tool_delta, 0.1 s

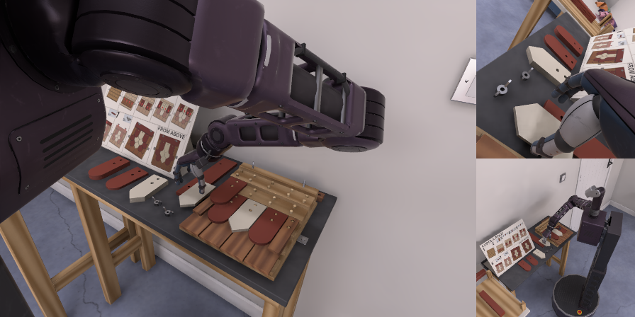R -99 415 568, 0 100 -1, -85 1 52, 61, tips 12 2 105, 20 76 106, 6 77 106, -8 34 55, -18 33 50. Base. Camera 475, 3 50 87, 100 -6 0

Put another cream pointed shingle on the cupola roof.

R500500509500500500501t500500500i500500500m500500500r500500500l500500500 B500500500
